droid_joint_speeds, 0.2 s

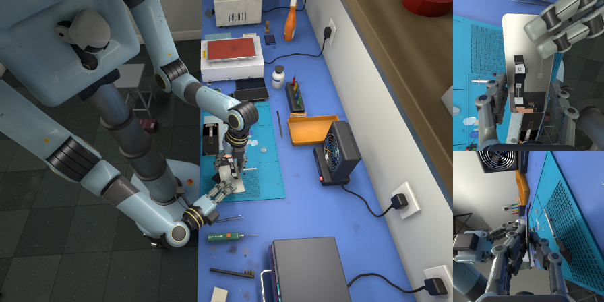R joints 34 -9 28 72 -76 -22, 492 79 98, -2 97 -26, -6 -26 -96, 3. L joints 15 -8 87 9 -105 -31, 440 128 94, -6 -27 -96, -56 -79 26, 66. Torso joints 596. Camera 749 -147 853, -40 35 -85, 74 67 -6

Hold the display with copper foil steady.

[0.00, 0.00, 0.00, 0.00, 0.00, 0.00, 1.00, 0.02, 0.00, -0.02, 0.00, -0.01, 0.00, 0.22, 0.000]
